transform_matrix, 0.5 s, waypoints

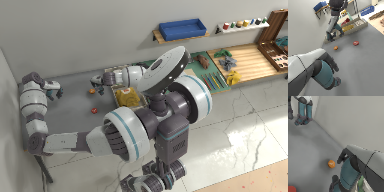R 686 -9 74, 3 1 -100, 100 9 3, 29, tips 24 24 133, 25 92 136, 8 55 93. L 751 280 108, -1 6 -100, -11 99 6, 22, tips 21 -37 153, 30 -79 155, 6 -79 154. Base. Camera -381 511 1531, 45 -42 -78, -58 -81 10
right matrix: -0.088 0.996 0.026 0.686 0.996 0.088 0.007 -0.009 0.005 0.027 -1.000 0.074; gripper: 0.029; thumb: 0.024 0.024 0.133; index: 0.025 0.092 0.136; middle: 0.008 0.055 0.093
left matrix: -0.993 -0.114 -0.012 0.751 -0.114 0.992 0.060 0.280 0.005 0.061 -0.998 0.108; gripper: 0.022; thumb: 0.021 -0.037 0.153; index: 0.030 -0.079 0.155; middle: 0.006 -0.079 0.154
base: 0.000 0.000 0.000

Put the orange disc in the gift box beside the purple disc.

right matrix: -0.114 0.993 0.038 0.737 0.993 0.114 0.011 0.001 0.006 0.039 -0.999 0.038; thumb: 0.024 0.023 0.133; middle: 0.008 0.055 0.092
left matrix: -0.993 -0.114 -0.012 0.751 -0.114 0.992 0.060 0.280 0.005 0.061 -0.998 0.107; gripper: 0.023; thumb: 0.022 -0.037 0.154; index: 0.030 -0.080 0.155; middle: 0.006 -0.080 0.155
base: 0.000 0.001 0.000
